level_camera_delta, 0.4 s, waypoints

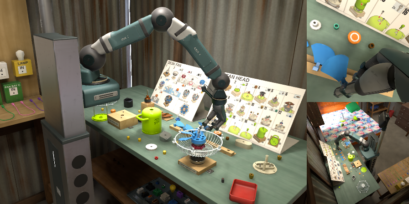R 250 544 1143, -57 80 -20, 75 60 26, 4, tips 34 22 128, 20 41 116, 5 40 64. Base. Camera 615, 0 33 94, 100 0 0

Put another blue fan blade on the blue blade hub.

R490434451500499500498t499501500i500500500m500499500 B500500500
